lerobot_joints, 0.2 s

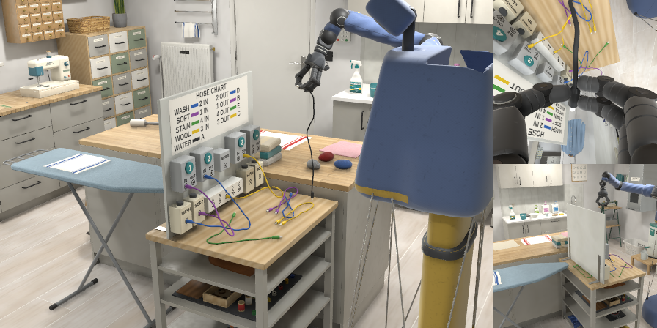R joints 117 82 -95 116 -77 25 -17, 646 -452 575, 26 46 -85, -87 50 0, 6, tips 0 -16 158, 15 11 161, -15 14 160. Torso joints 893. Base. Camera -516 1993 1134, 49 -81 -32, -86 -51 -2
{"j1.pos": 117.1, "j2.pos": 81.8, "j3.pos": -95.4, "j4.pos": 116.5, "j5.pos": -76.8, "j6.pos": 24.9, "j7.pos": -17.3, "grip.pos": 4, "thumb_x.pos": 0.0, "thumb_y.pos": -16.3, "thumb_z.pos": 158.3, "index_x.pos": 15.2, "index_y.pos": 10.9, "index_z.pos": 161.0, "middle_x.pos": -15.2, "middle_y.pos": 14.3, "middle_z.pos": 160.0, "t1.pos": 892.8, "forward.pos": 0.0, "left.pos": 0.0, "turn_left.pos": 0.0}

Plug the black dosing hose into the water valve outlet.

{"j1.pos": 117.1, "j2.pos": 81.8, "j3.pos": -95.4, "j4.pos": 116.5, "j5.pos": -76.9, "j6.pos": 24.9, "j7.pos": -17.3, "grip.pos": 0, "thumb_x.pos": 0.0, "thumb_y.pos": -7.2, "thumb_z.pos": 153.3, "index_x.pos": 15.2, "index_y.pos": 1.2, "index_z.pos": 155.5, "middle_x.pos": -15.2, "middle_y.pos": 6.3, "middle_z.pos": 156.5, "t1.pos": 892.8, "forward.pos": 0.0, "left.pos": 0.0, "turn_left.pos": 0.0}
